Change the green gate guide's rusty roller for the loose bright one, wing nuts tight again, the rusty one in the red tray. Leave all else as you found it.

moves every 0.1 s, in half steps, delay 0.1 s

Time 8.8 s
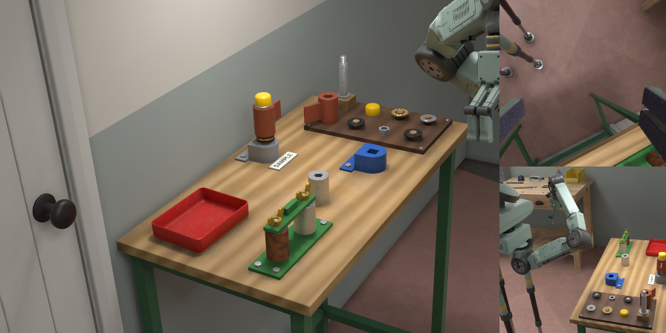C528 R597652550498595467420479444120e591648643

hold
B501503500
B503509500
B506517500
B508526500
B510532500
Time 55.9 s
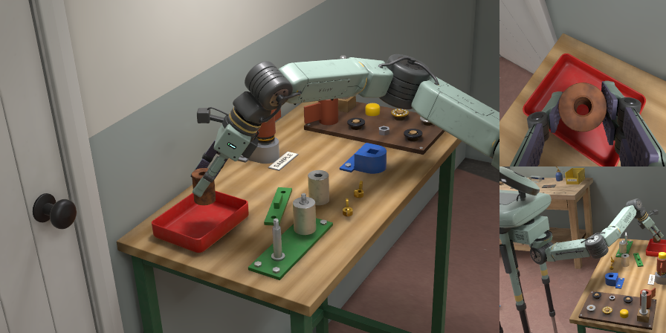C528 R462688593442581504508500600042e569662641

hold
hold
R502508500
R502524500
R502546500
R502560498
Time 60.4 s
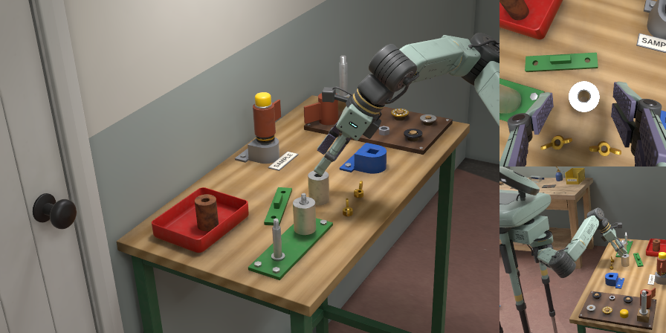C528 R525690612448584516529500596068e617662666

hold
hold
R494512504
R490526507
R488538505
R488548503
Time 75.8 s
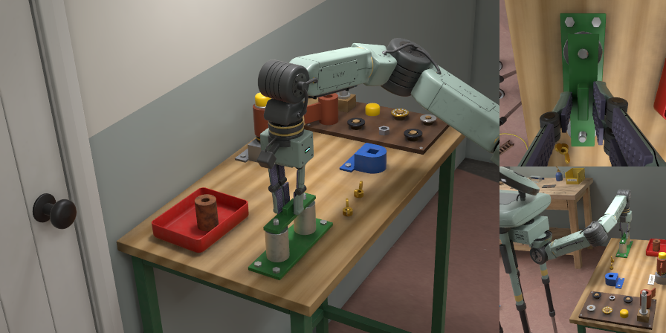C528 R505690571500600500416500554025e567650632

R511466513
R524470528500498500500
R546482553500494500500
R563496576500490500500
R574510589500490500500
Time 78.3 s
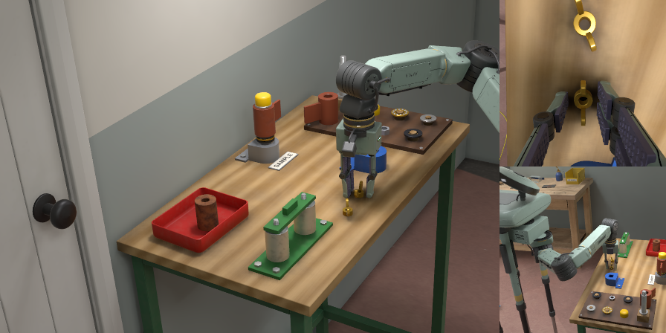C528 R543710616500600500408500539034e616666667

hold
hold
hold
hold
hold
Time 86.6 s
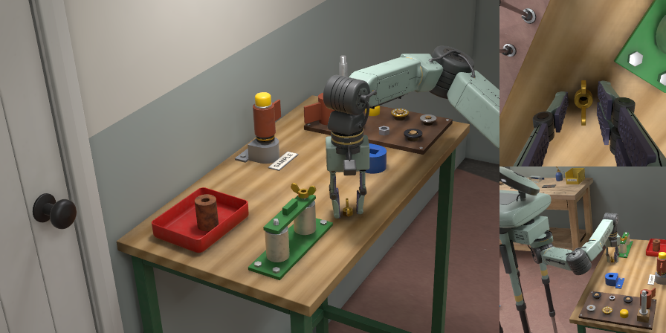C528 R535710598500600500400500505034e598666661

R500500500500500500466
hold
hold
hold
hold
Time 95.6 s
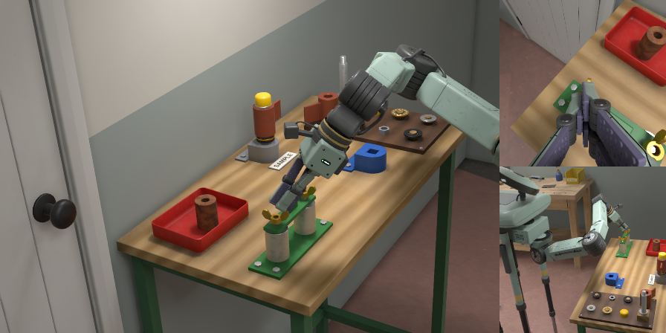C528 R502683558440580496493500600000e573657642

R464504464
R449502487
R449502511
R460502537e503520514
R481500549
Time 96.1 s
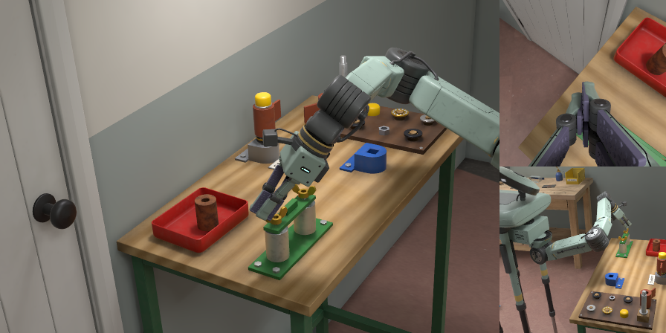C528 R492683554441580496493500600000e567656635

R505500552
R527500542
R546502523
R550502499
R544502475
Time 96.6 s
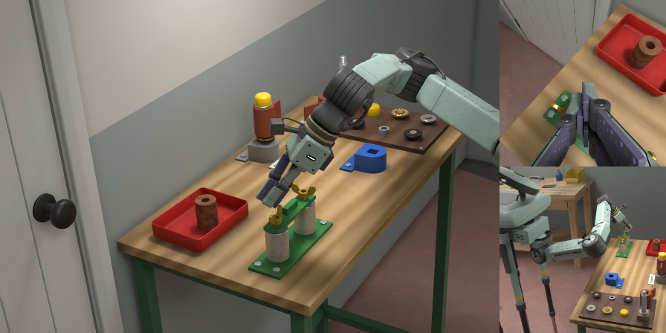C528 R497683564440580496493500600000e573659643

R527502456
R503502448
R481502453
R462504468
R449502489
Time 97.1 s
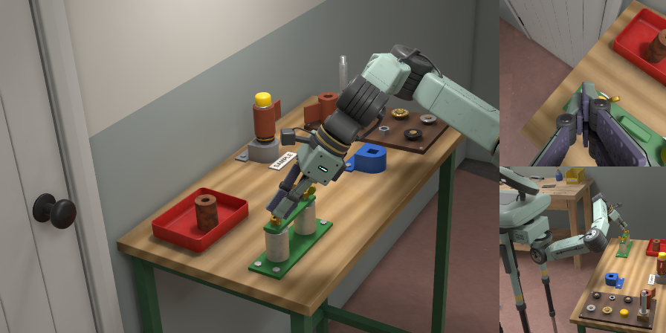C528 R499683553440580496493499600000e569655638

R449502513
R462502537
R485500551
R507500552
R529500540e531514538
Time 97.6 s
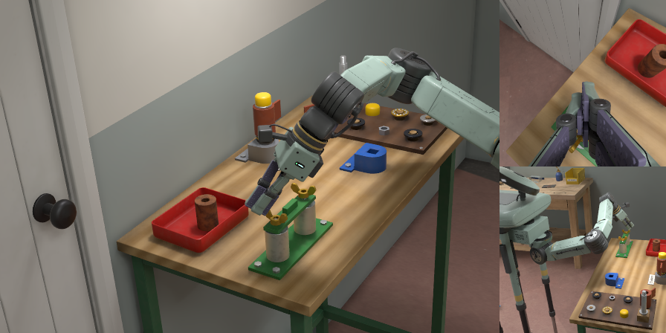C528 R491683560440580496493500600000e569657638

R545502521
R550502495
R542502473
R523502456
R503502448
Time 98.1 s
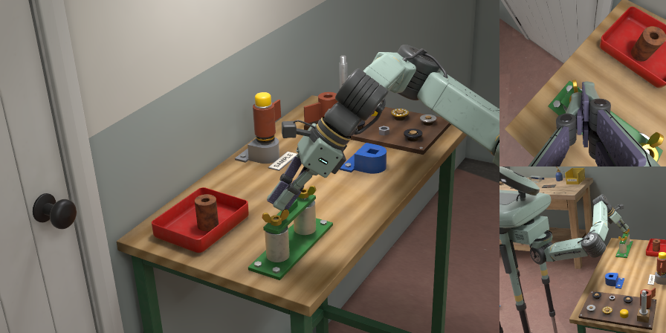C528 R501684560440580496493500600000e574658644

R477502453
R460504467
R449504493
R451504515
R464502538
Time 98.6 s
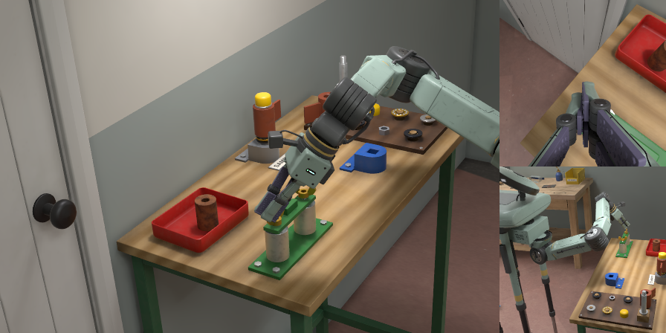C528 R494684553440580496493499600000e567655635

R483500551
R509500551
R531500540
R547502519
R550502495e513502513
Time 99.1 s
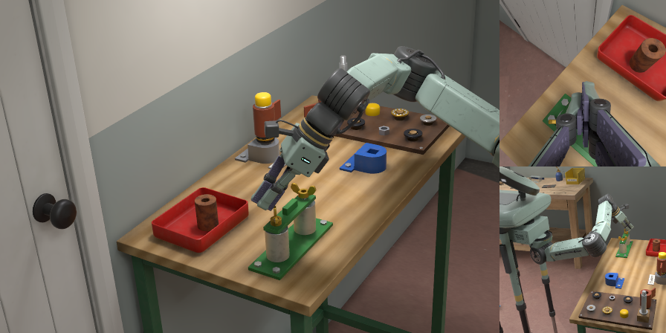C528 R495684564440580495493500600000e572658642

R542502471
R523502454
R501500448
R479500453
R466502470
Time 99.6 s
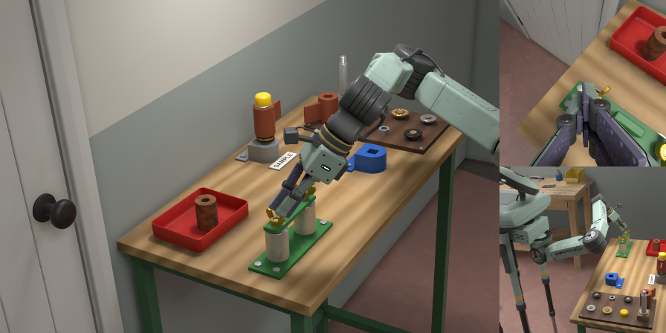C528 R501684555440580496493499600000e571656640

R467498484
R480488493
R494478504
R509474519
R517478539
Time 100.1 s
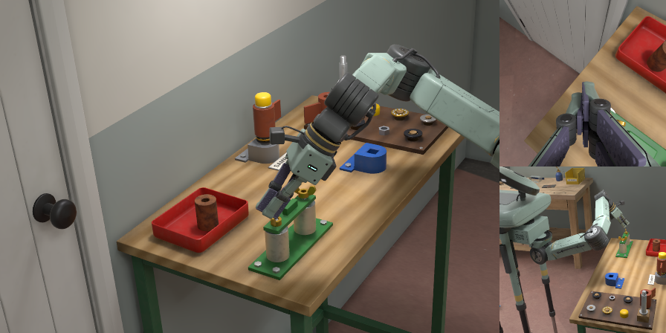C528 R496681552440580496493500600000e567654635

R524488563
R533494578
R536496584
R529502568e547528549
R519514545
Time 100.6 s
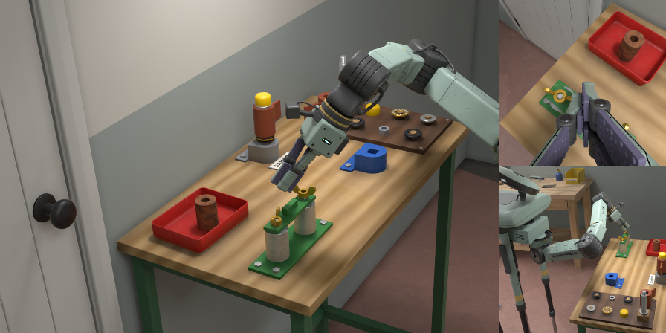C528 R504678571440580496493500600000e580657648

R510522523
R503522510
R500518502
hold
hold
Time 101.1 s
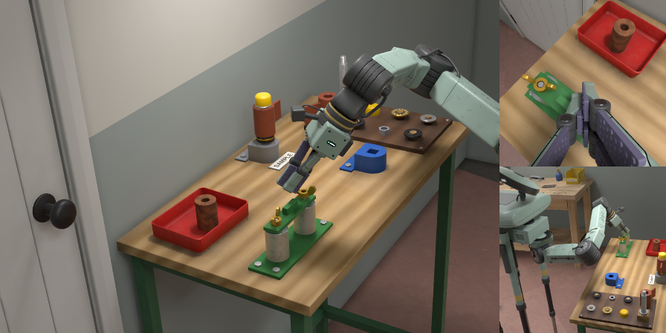C528 R506683575440580496493500600000e584662653

hold
R493500514
R486500529
R492500537
R507500538
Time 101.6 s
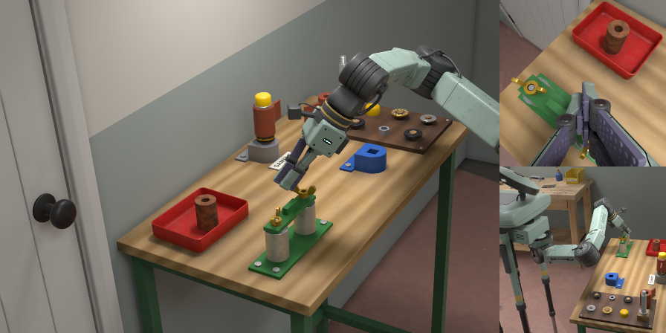C528 R504683579440580496493500600000e585663654

R526500536
R542502529
R551502507
R547502485
R532502462
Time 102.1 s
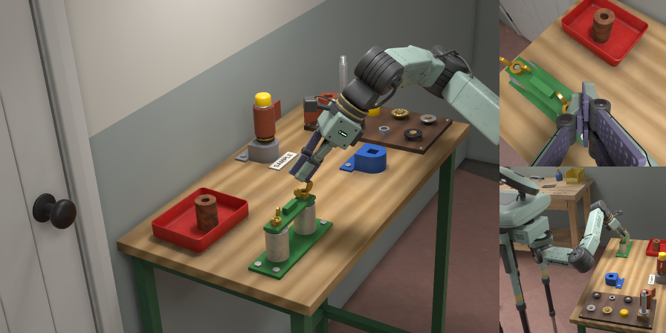C528 R513683585440580496493500600000e594665660

R513502449
R489502451
R467504460e456492475
R453502483
R448502505
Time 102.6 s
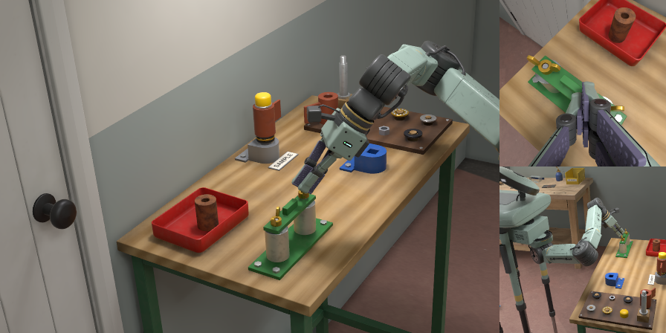C528 R512683574440580496493500600000e587661655

R458502529
R475502546
R499500552
R521500549
R542502529
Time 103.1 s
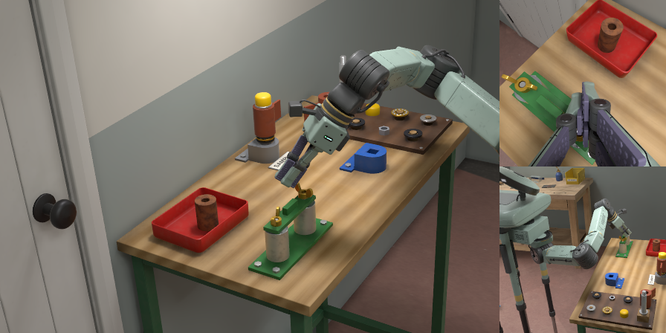C528 R506683583440580496493500600000e588664656

R551502507
R547502481
R534500462
R509502449
R487502449e456484473
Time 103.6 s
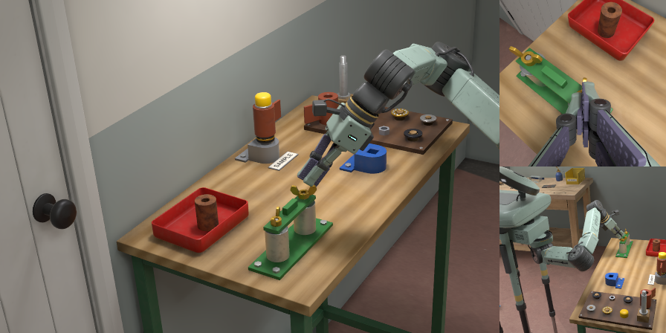C528 R516683581440580496493500600000e594663659

R465502462
R451502481
R449502509
R458502531
R477502548
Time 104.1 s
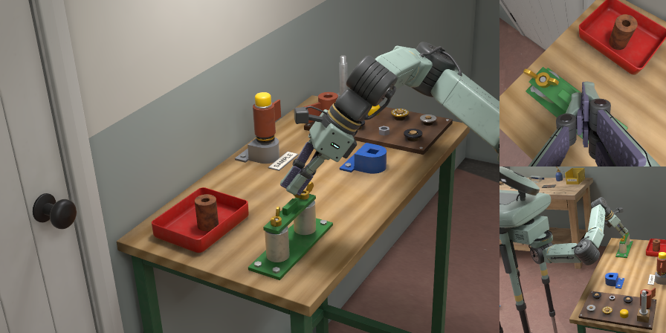C528 R506683576440580496493500600000e585661653

R500500554
R525500544
R544502527
R550502503
R547502481
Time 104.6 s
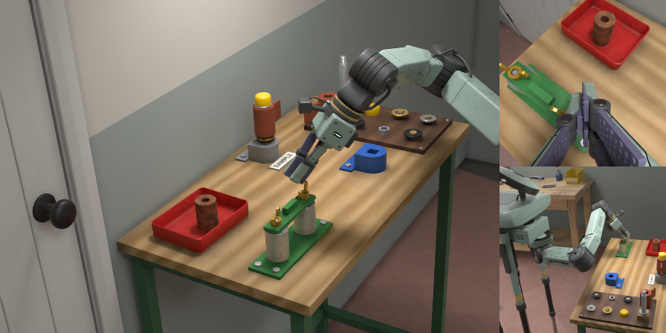C528 R511683586440580496493500600000e593665659

R531502460
R511502449
R483502453e456488475
R463502462
R451504485
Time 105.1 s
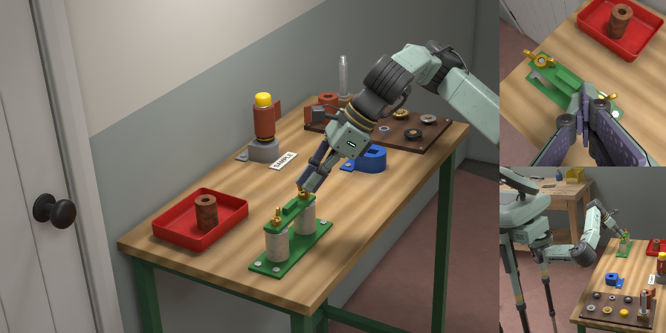C528 R514683575440580496493499600000e590661656

R451504509
R460502533
R479500547
R503498552
R527500544
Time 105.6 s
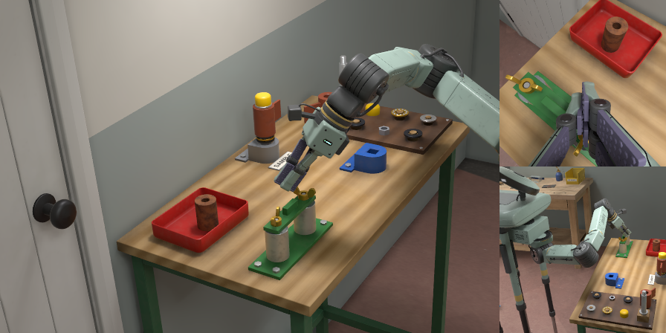C528 R505684581440580496493500600000e587662655

R544502525
R550502503
R545502477
R529502458
R505500450
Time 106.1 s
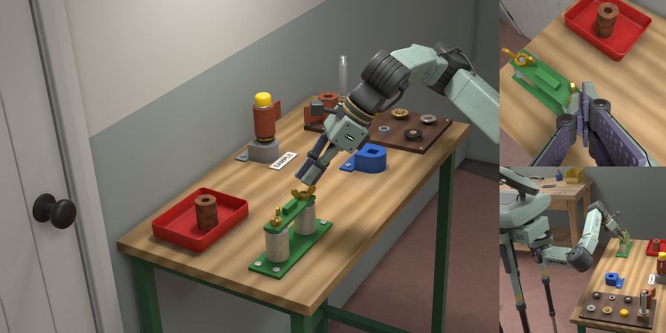C528 R515684583440580496493500600000e595664660

R485500451
R470502464
R465502482
R476502494
hold
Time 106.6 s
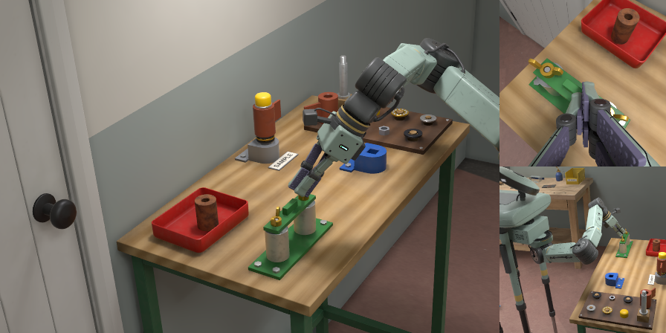C528 R510684573440580496493500600000e587659654

hold
hold
R500488500500500500528
R500476502500498500500
R500476504508488493500e493494492
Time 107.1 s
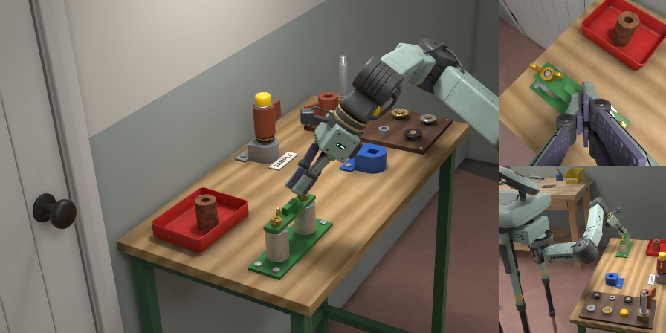C528 R510682573440580496492500600000e586659653

R503484508519474485500e485492487
R503496512530454472500e479490483
R503504516536438464500e470490476
R505508518535424458500e462496470
R505508520533416456500e456500465
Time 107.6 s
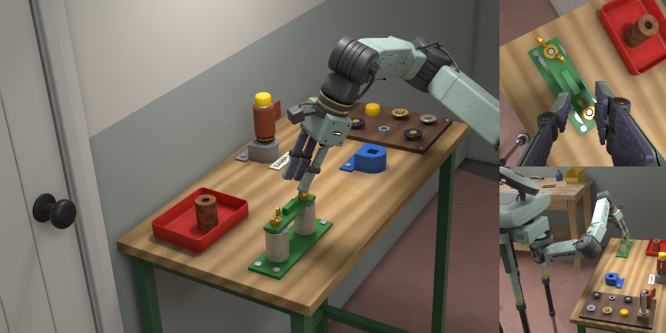C528 R510680576462592496453484587028e582656649

R505508520525416456500e460494465
R505508518515426461500e474480468
R505504514510444469500
R503502508505466482500
R500502504501484492500
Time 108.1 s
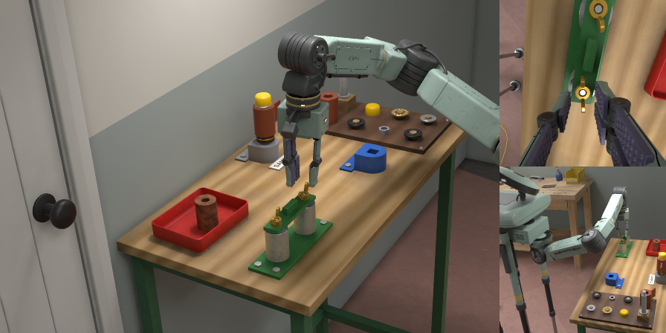C528 R512681581498600500407498537028e573654641

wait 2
R500500500500500500500
hold
R500502500
R500512500e506496504
R500524500500502500500e508494505
